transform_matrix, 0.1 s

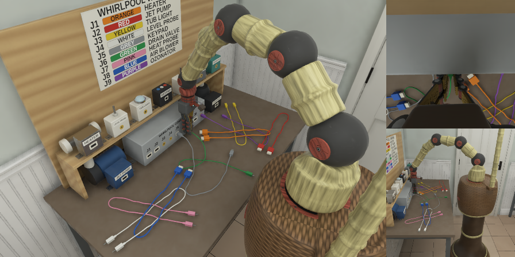R 591 -382 901, -1 0 -100, -22 -97 0, 12. Base. Camera 147 568 1777, 31 -70 -64, -92 -40 -1
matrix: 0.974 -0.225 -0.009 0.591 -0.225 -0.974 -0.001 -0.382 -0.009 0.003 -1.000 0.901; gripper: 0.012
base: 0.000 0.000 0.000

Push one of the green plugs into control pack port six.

matrix: 0.974 -0.225 -0.009 0.595 -0.225 -0.974 -0.001 -0.383 -0.008 0.003 -1.000 0.901; gripper: 0.000
